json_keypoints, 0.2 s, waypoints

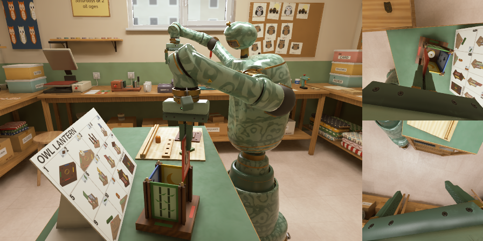R 504 -341 396, 1 2 -100, 82 57 2, 110. L 336 659 239, 0 1 -100, 99 -12 0, 3. Base. Camera 289 1186 481, 11 -94 -31, -99 -11 0
{"right": {"points": [503.2, -342.7, 516.0, 451.1, -378.0, 395.0, 557.5, -303.4, 397.2]}, "left": {"points": [336.1, 657.9, 359.3, 347.4, 658.0, 239.3, 324.7, 660.8, 239.3]}, "base": [0.0, 0.0, 0.000]}

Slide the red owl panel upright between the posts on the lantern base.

{"right": {"points": [503.8, -343.0, 515.4, 451.6, -378.4, 394.3, 558.1, -303.8, 396.5]}, "left": {"points": [335.2, 658.6, 354.8, 345.6, 658.0, 234.8, 325.7, 660.2, 234.7]}, "base": [0.4, 0.1, 0.000]}
